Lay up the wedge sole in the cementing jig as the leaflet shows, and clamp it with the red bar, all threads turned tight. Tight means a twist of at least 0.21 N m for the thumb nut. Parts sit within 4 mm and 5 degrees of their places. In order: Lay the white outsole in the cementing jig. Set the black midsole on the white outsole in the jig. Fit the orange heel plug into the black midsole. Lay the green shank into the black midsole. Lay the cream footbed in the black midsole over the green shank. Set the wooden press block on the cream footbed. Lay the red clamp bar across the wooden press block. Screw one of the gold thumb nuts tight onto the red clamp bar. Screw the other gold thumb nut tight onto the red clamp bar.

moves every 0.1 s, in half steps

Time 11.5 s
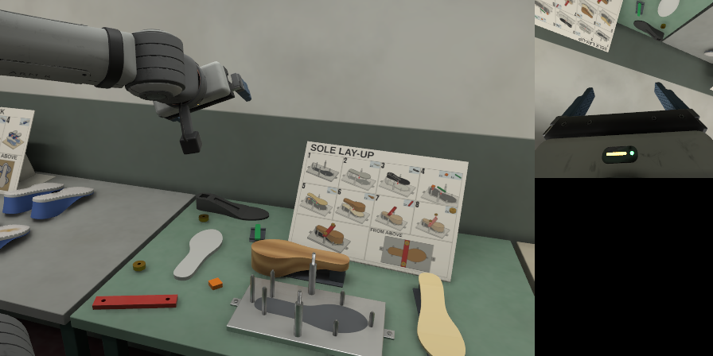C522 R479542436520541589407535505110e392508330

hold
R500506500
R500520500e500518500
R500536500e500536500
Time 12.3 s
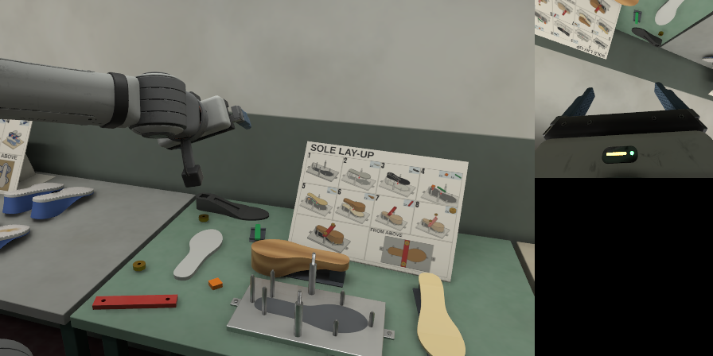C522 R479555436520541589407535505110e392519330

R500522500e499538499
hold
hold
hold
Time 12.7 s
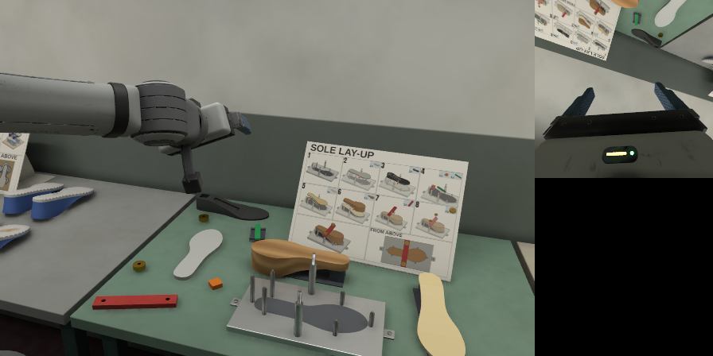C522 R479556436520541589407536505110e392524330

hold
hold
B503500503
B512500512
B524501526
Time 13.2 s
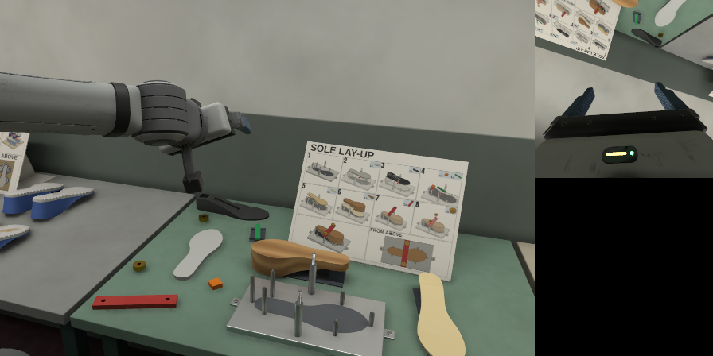C522 R479556438520541589407536505110e393524332

B535501541
R499502504 B543501552
B548502563
B549502568
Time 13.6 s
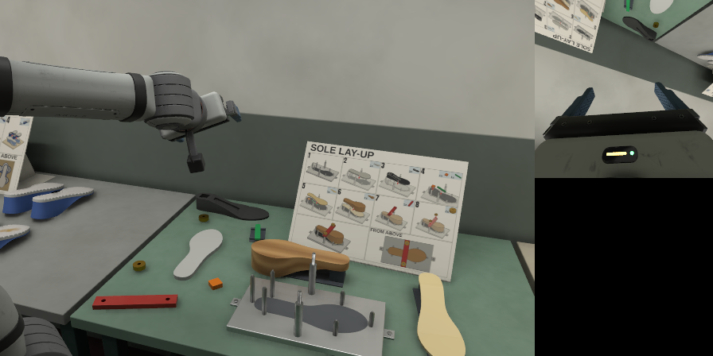C522 R472557461512541590407535496110e396524347

B545502568
B537502562
B527503550
B514504534
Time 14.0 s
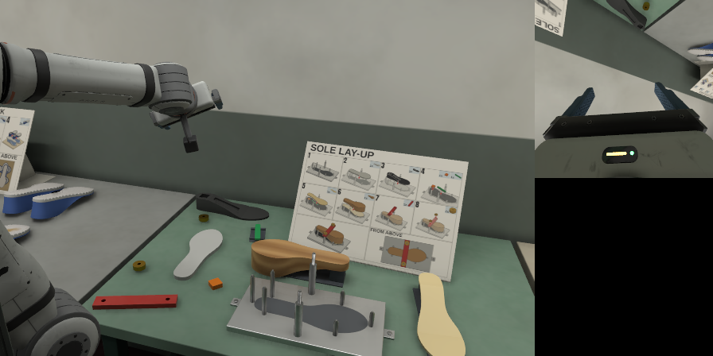C522 R460557483500541591408535484110e400524360

hold
R501498494
hold
hold
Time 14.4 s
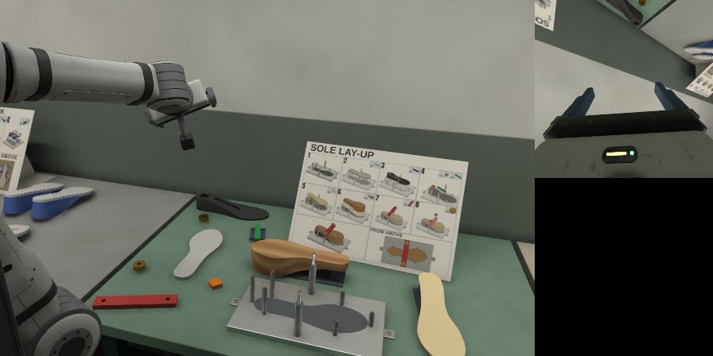C522 R458557485498541591408536482110e400524361

hold
R502500499
hold
hold
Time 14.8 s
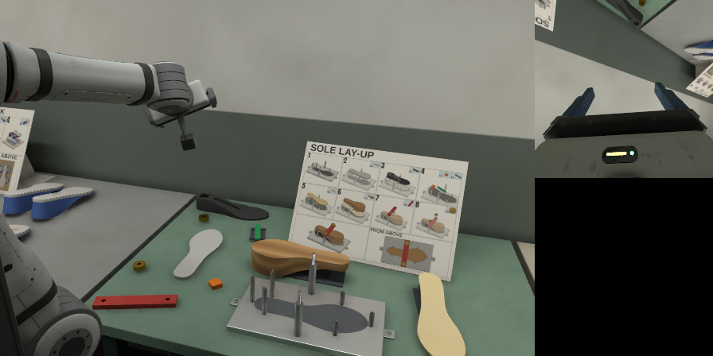C522 R458557485498541591408535482110e400523361

hold
R503510510498496492500 B500500500
R510522520494492483461
R509544527487484468500
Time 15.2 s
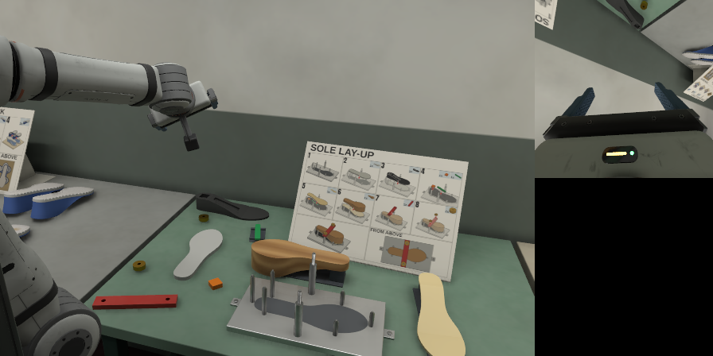C522 R459559486498543590411540478110e402523362

R506562529482478455500
R506576536478470445500
R509582539475464440500
R511588540474458438500
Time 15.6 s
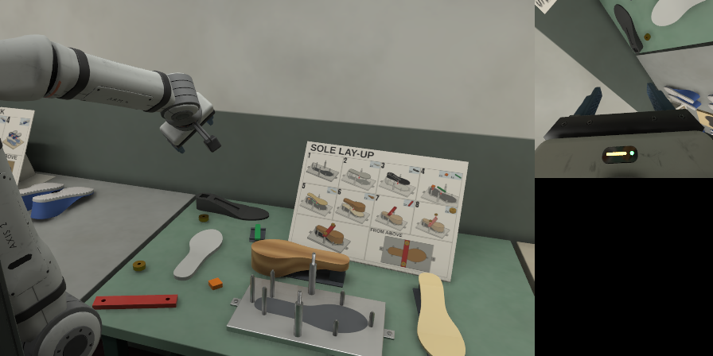C522 R461574494499558582439564454077e411520371

R507588535474456441500
R504588526473454444500
R503588520472452447500
R500588512473448448500
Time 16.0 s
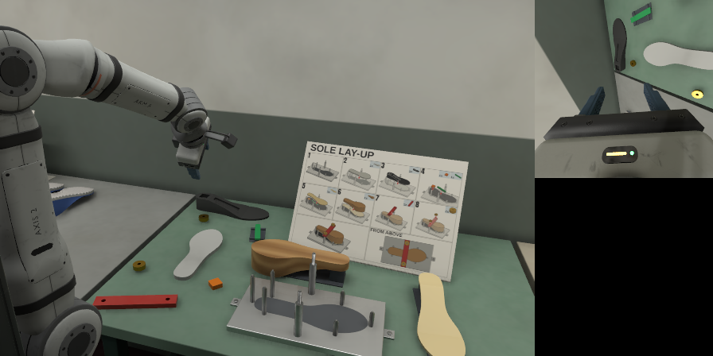C522 R462593500501573568488567427071e419519384

R498588504473446451500
R492588495470444455500
R491588489471442459500
R489588481472440461500
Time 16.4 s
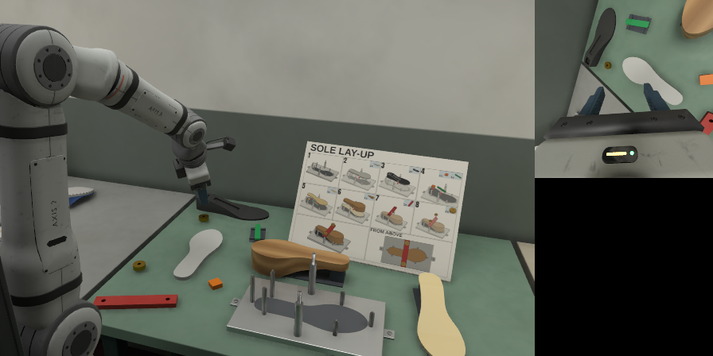C522 R461612499503586551540546421071e425519395

R486588473471438464500
R485590467470436467500
R484590465469436472500
R484584465472442477500
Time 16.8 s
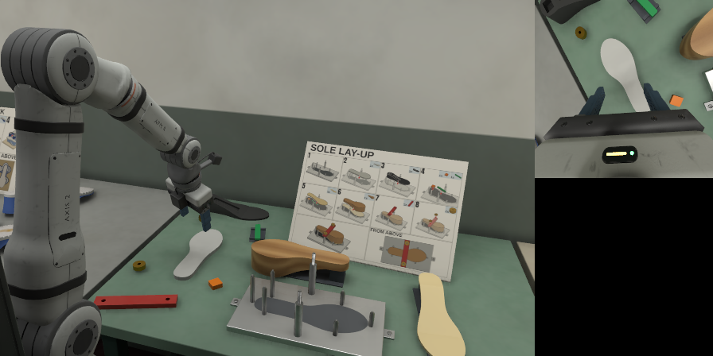C522 R458631493505594533581516443071e428521404

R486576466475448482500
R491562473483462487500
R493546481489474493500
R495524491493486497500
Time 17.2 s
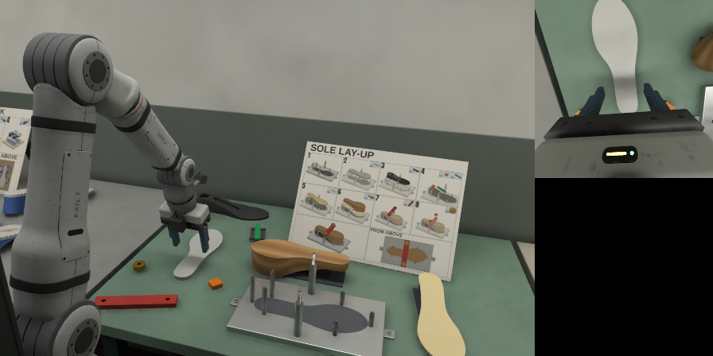C522 R456645488506598521595501469071e429523412

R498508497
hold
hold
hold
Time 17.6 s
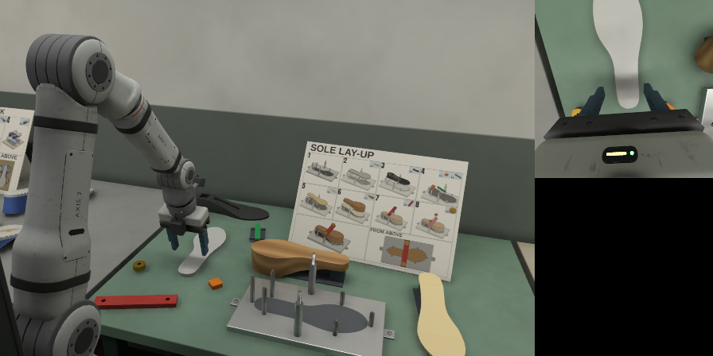C522 R455646487506598520596500471071e430523413

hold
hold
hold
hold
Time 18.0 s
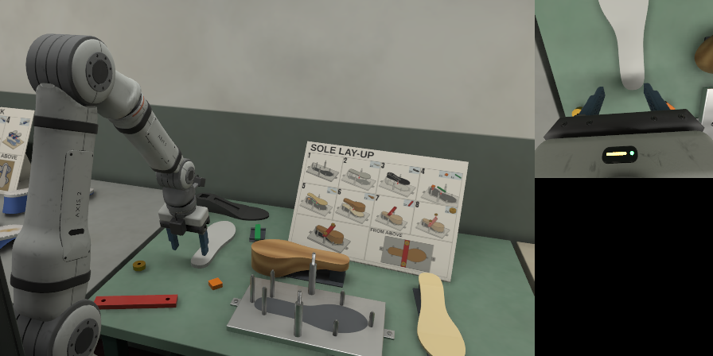C522 R455646487506598520596500471071e430523413

hold
hold
hold
R506488510
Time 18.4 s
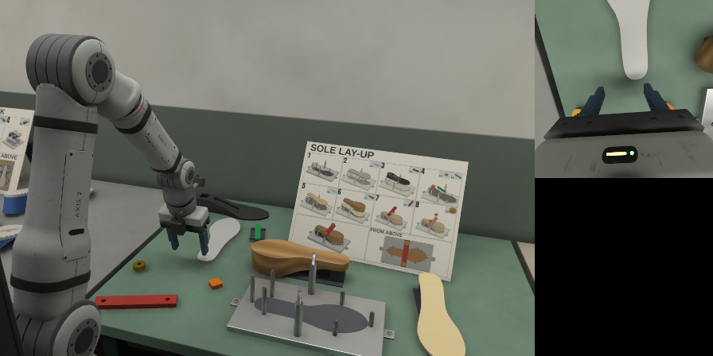C522 R455645487506598520596500471071e430523413

R514476522502500499500
R525474541
R535482558502500499500
R541498567
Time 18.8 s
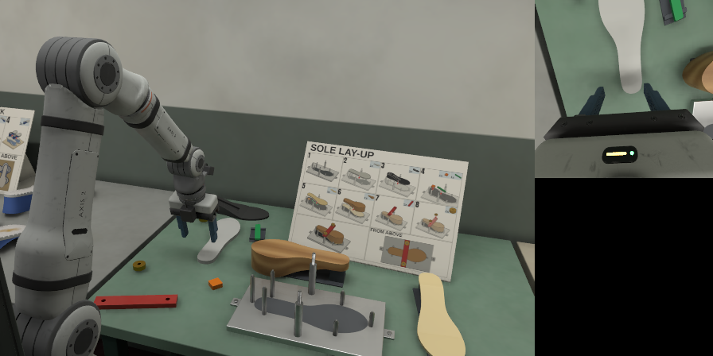C522 R462641497507598521596500471071e431525416

R538510563498500501500
R527520544
R517524527
R506516510
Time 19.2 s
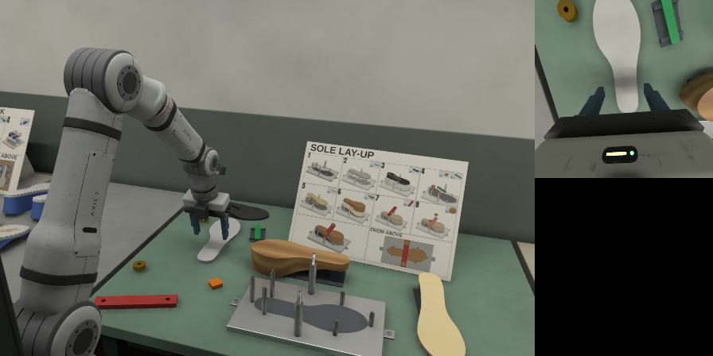C522 R467645505506598520596500471071e436529426

R502506503
hold
hold
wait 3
R503512498500500500488
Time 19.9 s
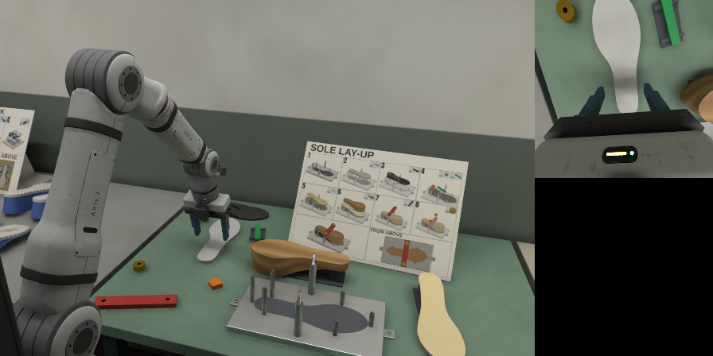C522 R467646506506598520596500471071e436530427

R506526499
R506536499
R502536499
R499530498
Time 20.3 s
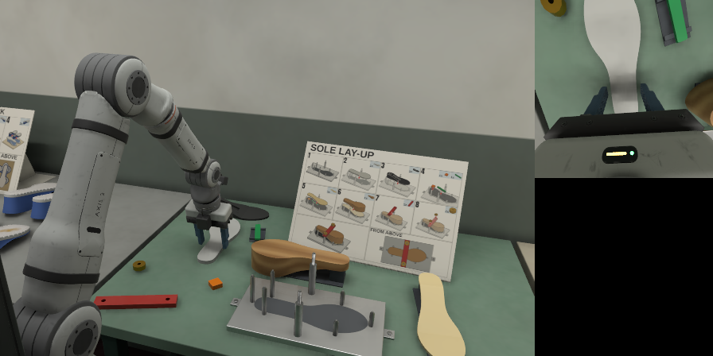C522 R468653505506598520596500471059e438532430

R500522500
R500512500
hold
hold
hold
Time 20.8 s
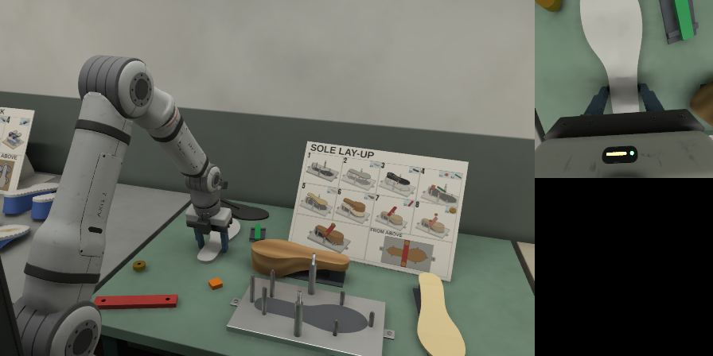C522 R468655505506598520596500471059e439533432

R500500500499500498495
hold
R500500500500500500495
R500498500501500502495
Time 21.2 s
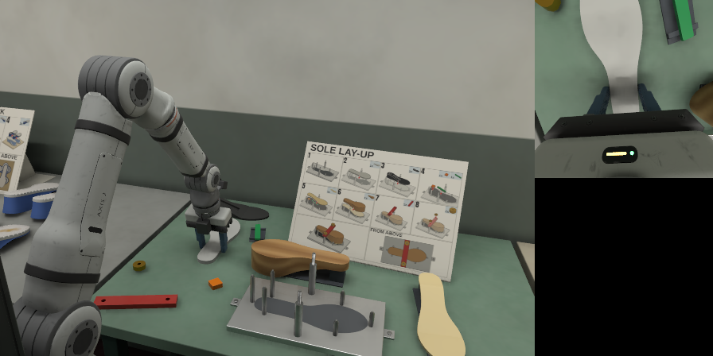C522 R468655505506598520596500471049e439533432

R500498500500500500495
R500500500500500500495
R500500500
R502500499500500500495
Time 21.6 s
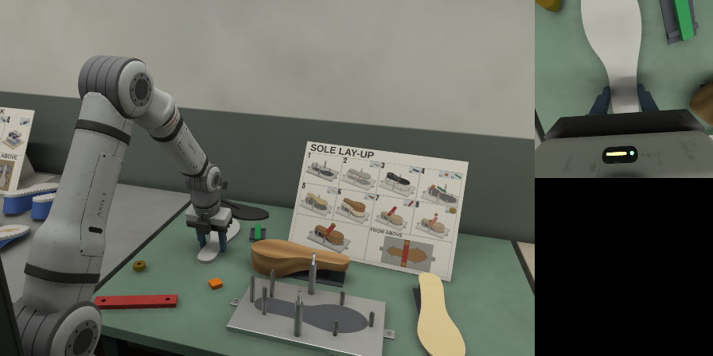C522 R468655505506598520596500471047e439533432

R502498499500500500504
hold
hold
hold
R500480500500500500504
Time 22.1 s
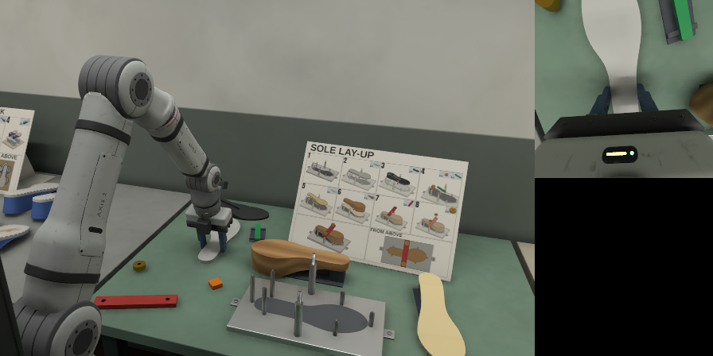C522 R468655505506598520596500471046e439533432

R504460495500502500500
R516438483504512500500
R529428471509524499500
R546422456513538499500
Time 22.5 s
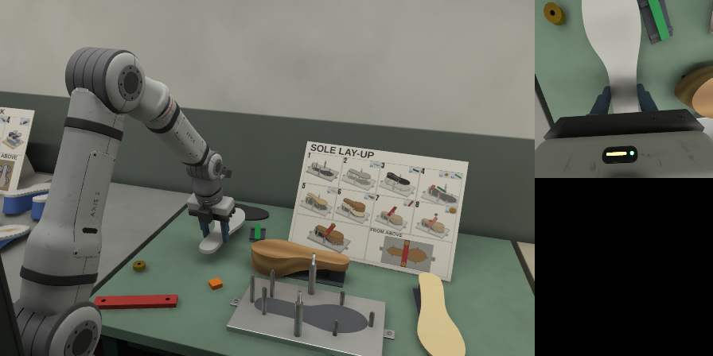C522 R471644502508597522593501463046e437528423

R559422443520548497500
R568430431524556497500
R572438421524560497500
R574448418522562501500
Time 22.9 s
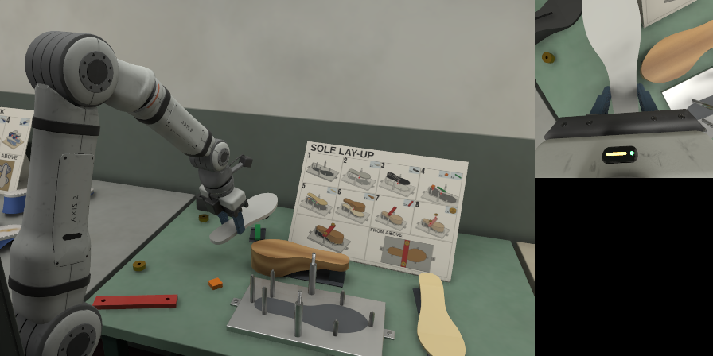C522 R484629488521593532572508431046e432522405

R575456415519562505500
R573464409510564508500
R570472404501566513500
R566482404492566517500
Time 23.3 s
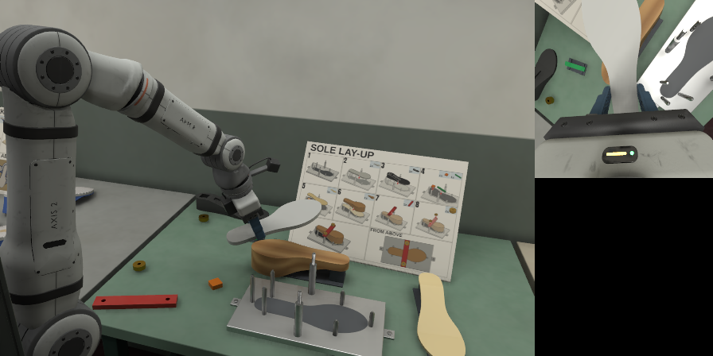C522 R499621468529592528532518407046e428519394

R561492407485564518500
R554504411480560517500
R548516417479556515500
R539532429481548511500
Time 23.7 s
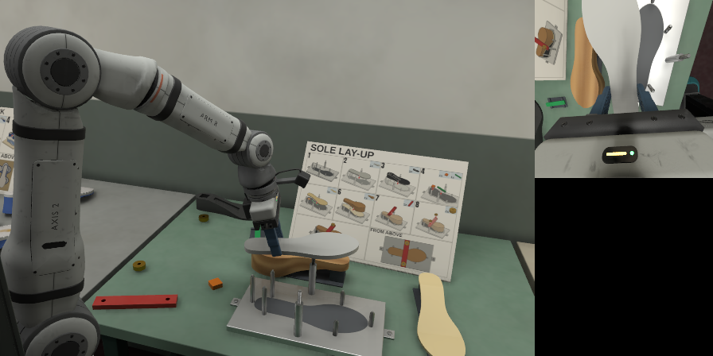C522 R510621449524597504486508401046e433520395

R530546442485540509500
R518550464490524506500
R510544485496510500500
R502526496
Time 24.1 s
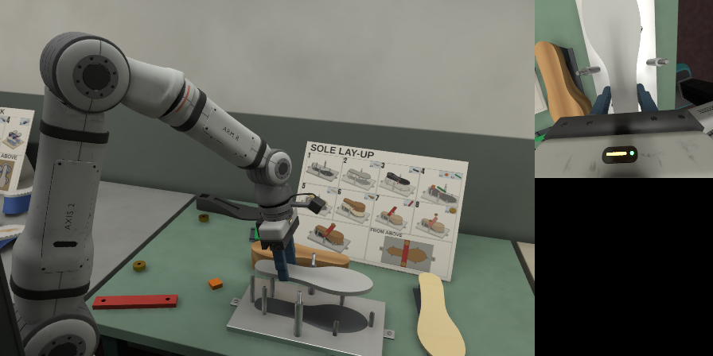C522 R514631441519598493467500406046e440522399

R500508500500500500500
hold
R500498500
hold
hold
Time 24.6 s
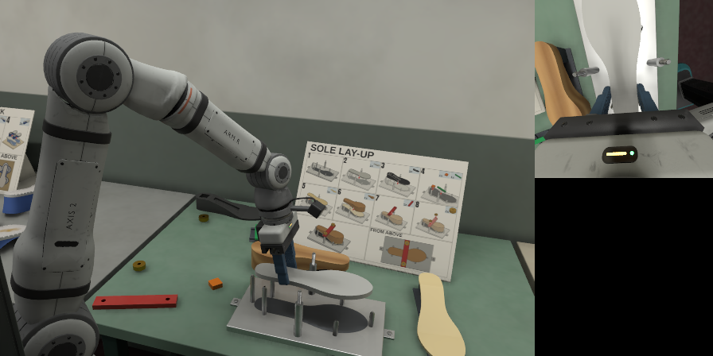C522 R514632440519598493467500406046e441522400

hold
R499512498499500498500
R498528497
R499540498497502499500
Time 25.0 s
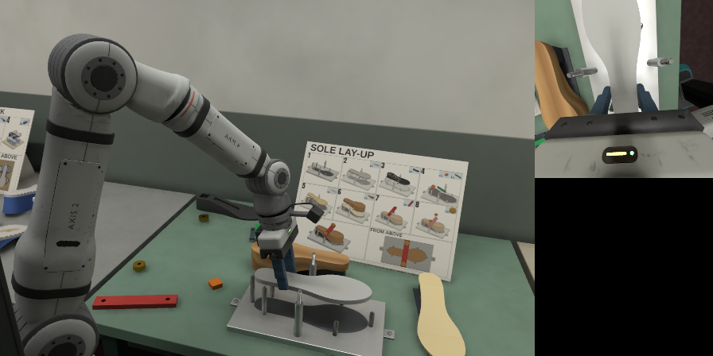C522 R514636440520598492466499406046e442523401

R499544498
R500546500
R500548500
R500544500
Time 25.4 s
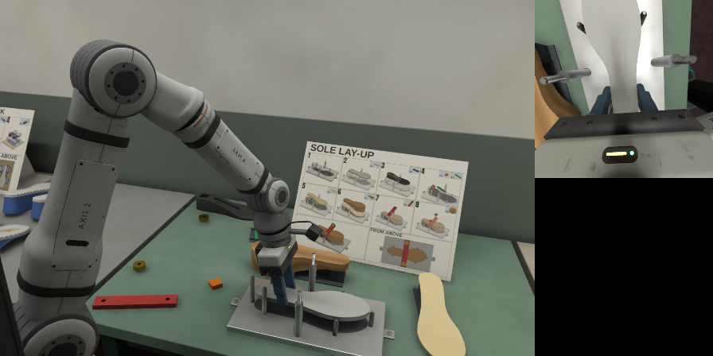C522 R514646440520598491466499406046e447525405

R500538500
R499530498
R499522498
R500510500502500499504
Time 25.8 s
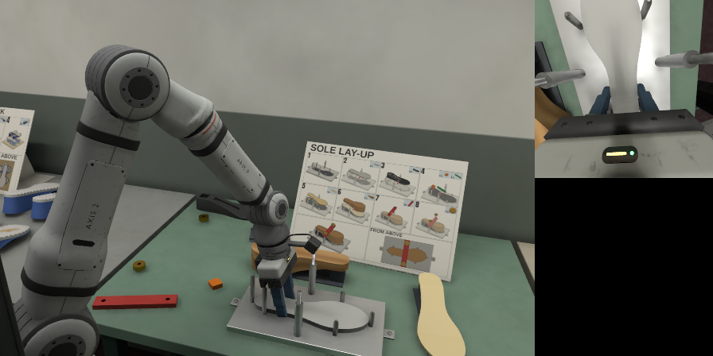C522 R514652440520598492466499406048e451527408

R500502500
R500500500500500500504
hold
hold
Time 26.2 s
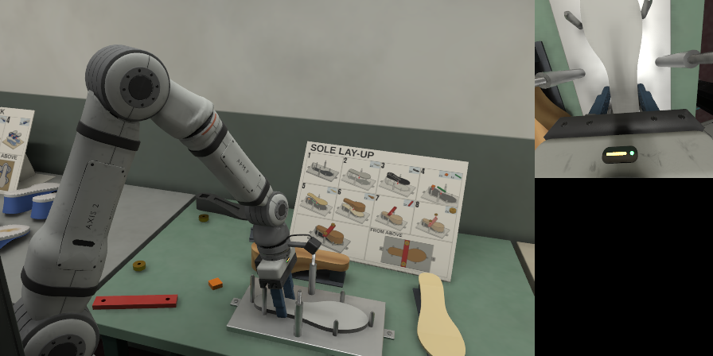C522 R514652440520598492466499406048e451527408

hold
R500500500500500500510
R500500500500500500508
hold
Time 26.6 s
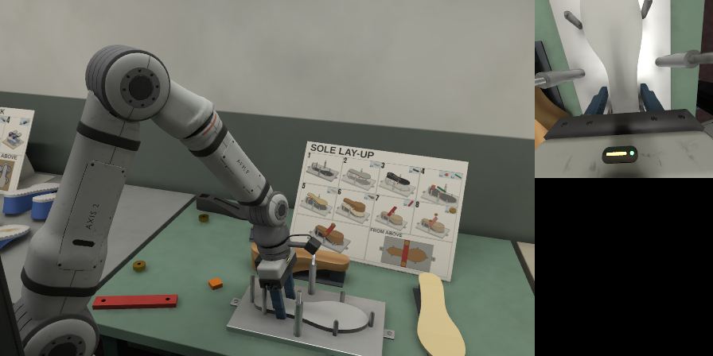C522 R514652440520598492466499406058e451527408

hold
hold
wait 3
R500476500
R500450500500500500514
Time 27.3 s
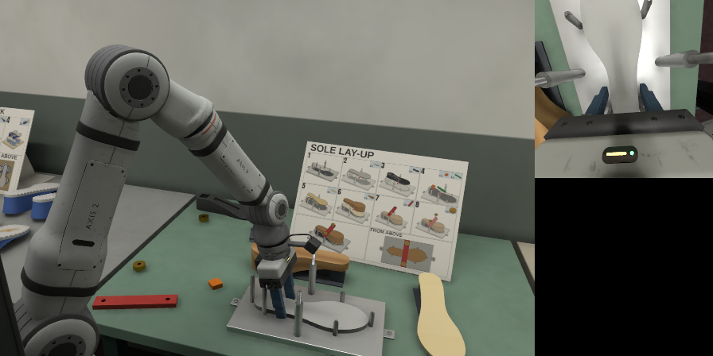C522 R514650440520598492466499406056e450526407

R501422502
R503410512503500498500
R509412553514498492500
R510428594524496485500
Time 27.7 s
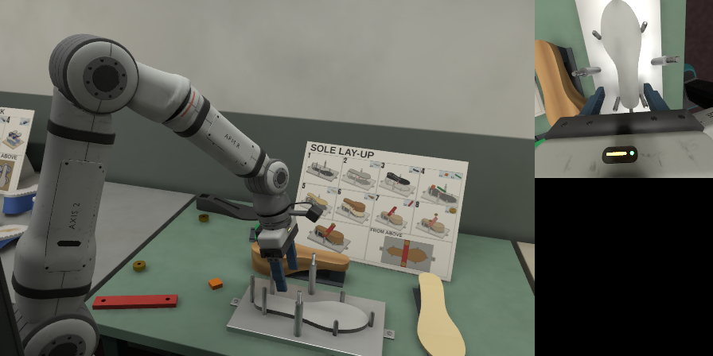C522 R515633444523597496467504406070e441522401

R510452625534496482500
R506472637541496482500
R497486642545494485500
R487494641544494487500
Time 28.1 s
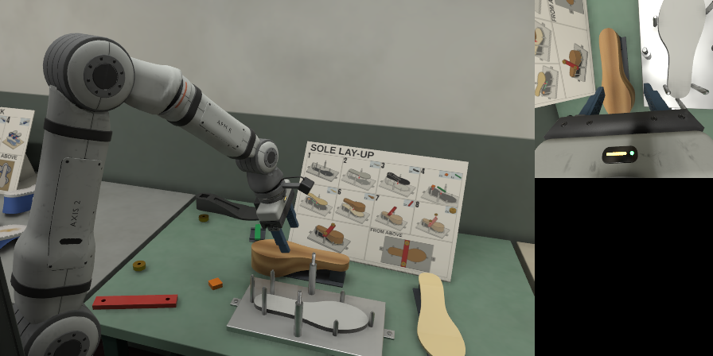C522 R517625472534591523472533410070e440523404

R479498639540494492500
R471502637533494496500
R463506632524496502500
R454510629518496506500
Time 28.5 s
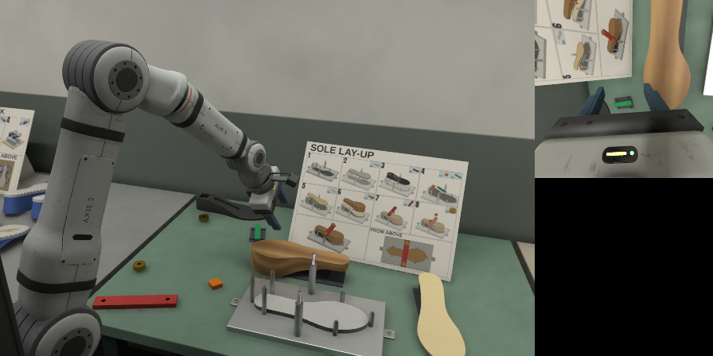C522 R511625501536582544476554419070e443526414

R446514624506496510500
R442516620498498513500
R435520612487498513500
R429522606478500514500
